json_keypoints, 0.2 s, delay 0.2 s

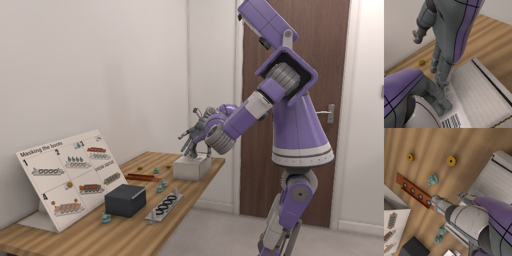R 467 -55 201, 14 99 3, 28 -1 -96, 49, tips 69 87 87, 34 146 93, 7 156 99, -24 148 93. L 395 -76 100, -4 -7 -100, -100 0 4, 51, tips 15 -14 124, 21 -80 126, 4 -80 125, -12 -79 122. Base. Camera -20 1244 511, 33 -93 -19, -94 -33 -1
{"right": {"points": [450.1, -173.6, 197.6, 457.4, -54.6, 234.4, 476.4, -55.2, 168.6], "thumb": [69.1, 87.5, 86.7], "index": [34.0, 146.4, 92.8], "middle": [7.1, 155.6, 99.1], "ring": [-24.1, 147.9, 93.3]}, "left": {"points": [399.8, -67.3, 219.8, 359.0, -75.9, 101.8, 430.1, -76.2, 98.7], "thumb": [14.8, -14.0, 123.9], "index": [21.1, -80.4, 125.7], "middle": [4.3, -79.9, 125.0], "ring": [-12.1, -79.4, 121.7]}, "base": [0.0, 0.0, 0.000]}

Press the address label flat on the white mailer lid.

{"right": {"points": [448.7, -174.4, 192.8, 456.1, -55.4, 231.8, 475.2, -56.0, 160.7], "thumb": [69.2, 87.2, 86.1], "index": [33.7, 146.3, 92.9], "middle": [2.2, 165.8, 82.1], "ring": [-23.4, 148.8, 91.7]}, "left": {"points": [378.5, -67.2, 215.4, 336.9, -75.4, 97.7, 407.7, -75.6, 94.0], "thumb": [14.9, -14.0, 123.9], "index": [21.3, -80.2, 125.7], "middle": [4.3, -79.4, 125.2], "ring": [-12.0, -79.5, 121.7]}, "base": [-0.1, -0.1, 0.000]}
